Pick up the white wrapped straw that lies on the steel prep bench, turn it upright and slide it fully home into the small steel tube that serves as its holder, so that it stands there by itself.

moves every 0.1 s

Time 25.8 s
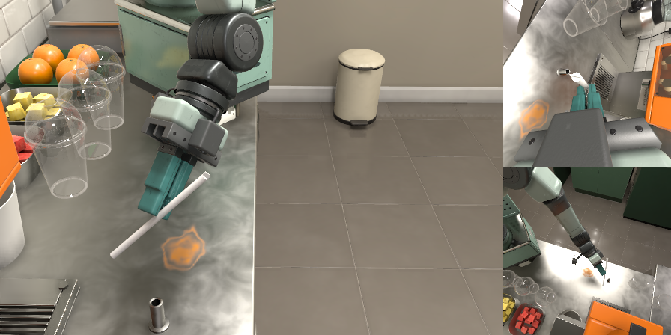C534 R468595373464568436443430458008e488482447

R499497490494504482500
R499497490496504481500
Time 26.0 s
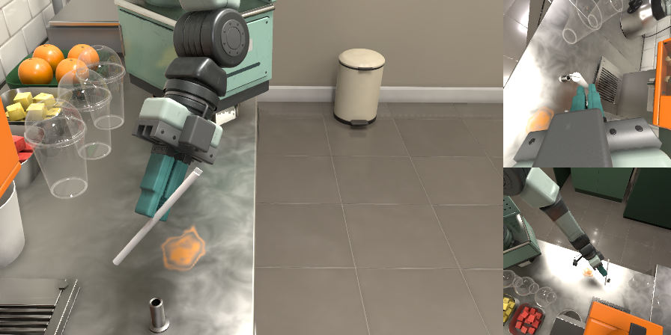C534 R468594371472569434433436462008e481481446

R500499491497504481500
R499499491498505482500
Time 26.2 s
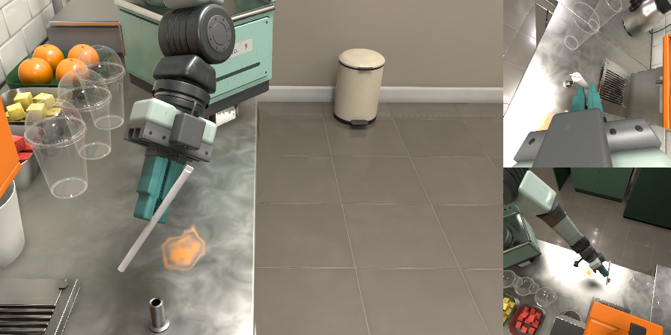C534 R468594370479571433424445466008e474480446

R499500492499505482500
R500501492500505481500
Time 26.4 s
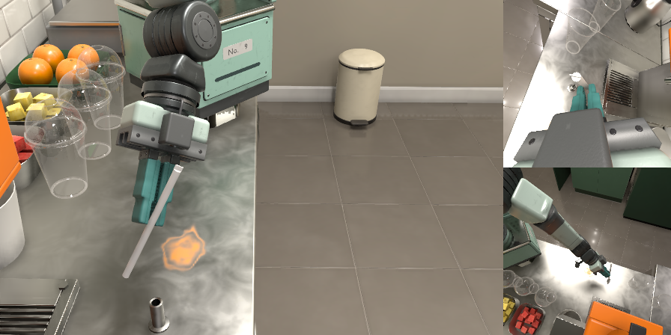C534 R468594368486573433416455469008e467480445

R500503493502505481500
R500503494503506482500
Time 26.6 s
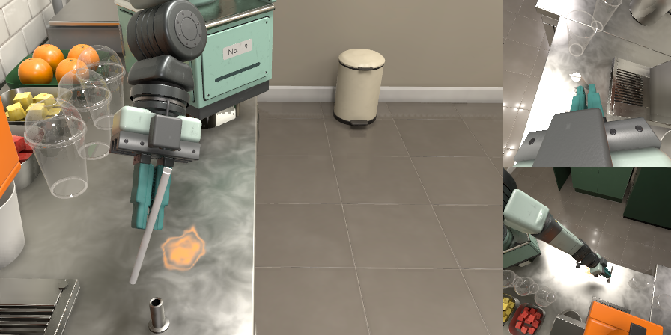C534 R468595366493575435409468473008e459481445

R501504495504506482500
R501506496505506483500
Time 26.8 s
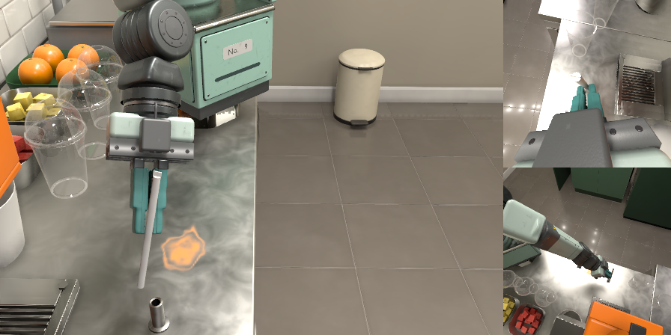C534 R468596365500578437405481476008e453482444

R500506496505507484500
R501506497505506485500
